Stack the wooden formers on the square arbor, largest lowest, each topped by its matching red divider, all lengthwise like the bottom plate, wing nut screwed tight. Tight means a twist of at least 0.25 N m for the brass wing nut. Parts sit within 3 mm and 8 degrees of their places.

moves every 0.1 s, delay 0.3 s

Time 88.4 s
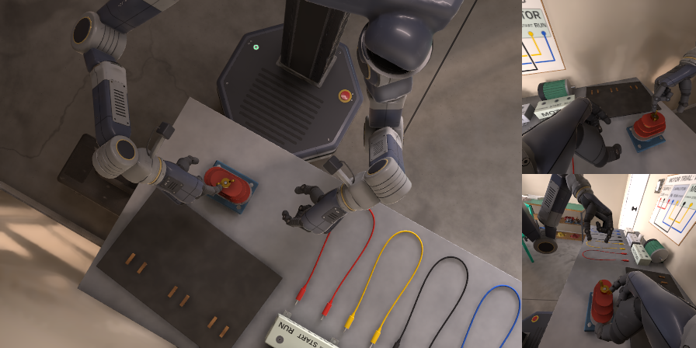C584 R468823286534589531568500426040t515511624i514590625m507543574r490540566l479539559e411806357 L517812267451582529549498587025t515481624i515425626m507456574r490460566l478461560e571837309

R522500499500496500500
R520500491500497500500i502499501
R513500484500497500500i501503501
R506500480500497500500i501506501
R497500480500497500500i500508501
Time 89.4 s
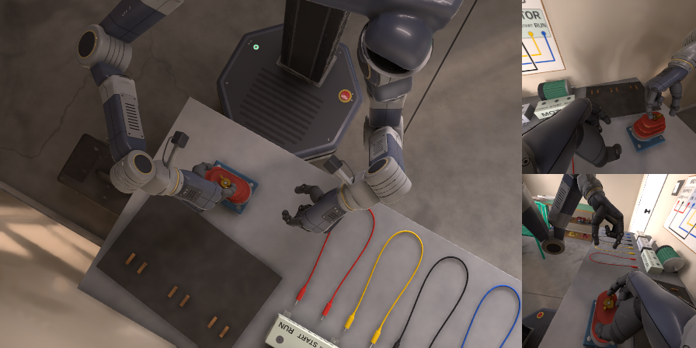C584 R475823280529589535576500435036t515511624i516582626m507543574r490540566l479539559e415802346 L517811267451582529549498587025t515481624i515425626m507456574r490460566l478461560e571837309

R490500518500497500500i499496499
R497500521500497500500i500494500
R506500520500497500500i500492500
R513500517500496500500i501491500
R520500511500496500500i503491500
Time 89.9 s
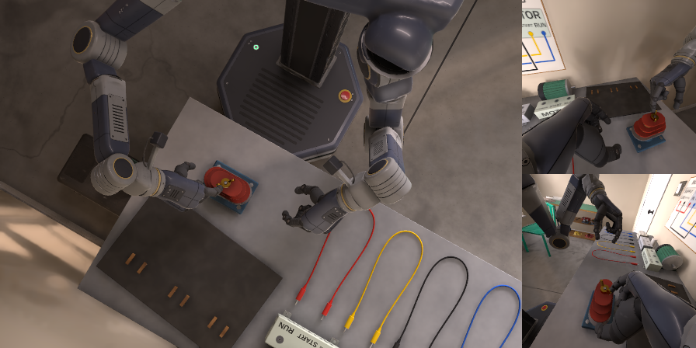C584 R467824284528589536579500439040t515511624i514589625m507543574r490540566l479539559e412802351 L517812267451582529549498587025t515481624i515425626m507456574r490460566l478461560e571837309

R523500502500496500500
R520499493500496500500
R515500485500497500500i501503501
R508500481500497500500i500506501
R500500480500497500500i500508501e507486480
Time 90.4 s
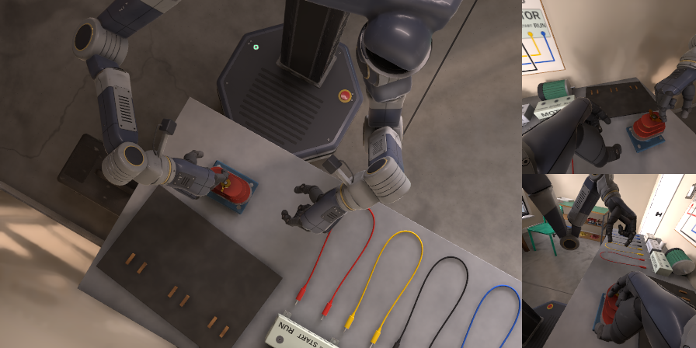C584 R475824288526589537583500444033t515511624i515576625m507543574r490540566l479539559e415804349 L517811267451582529549498587025t515481624i515425626m507456574r490460566l478461560e571837309

R491500482500497500500i499508500
R484500486500498500500i499507500
R480500494500498500500
R479499503500497501500i498501500
R482500511500497501500
